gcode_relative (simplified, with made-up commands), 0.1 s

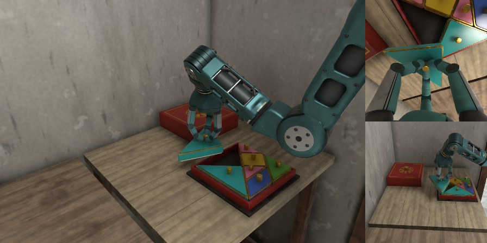R 415 181 118, 3 2 -100, -83 56 -2, 9, tips 0 -13 152, 10 6 152, -11 6 152. Base. Camera -234 417 489, 88 -23 -42, -27 -96 -3

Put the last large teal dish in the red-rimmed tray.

G91 G1 X-1.8 Y-11.9 Z-3.2 A0.3 B-0.1 C-3.9 S0.0
M100 (index) 0.0 0.0 -0.9
M100 (middle) -0.5 -1.0 0.0
